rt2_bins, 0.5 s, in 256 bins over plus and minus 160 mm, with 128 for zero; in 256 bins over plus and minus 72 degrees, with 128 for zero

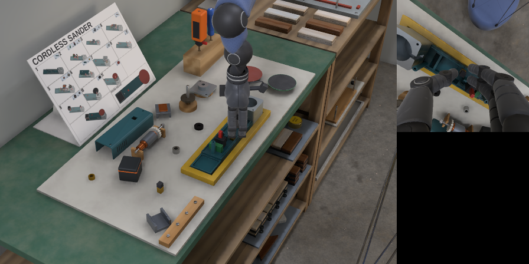R 591 -165 84, -1 -3 -100, -20 98 -3, 20, tips 0 -22 177, 15 20 178, -15 21 178. Base. Camera 438 1167 1158, 15 -76 -63, -98 -19 0

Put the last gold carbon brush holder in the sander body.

0 131 131 144 128 128 130 221 128 128 128 128 128 128 128 128 128 128 128 128
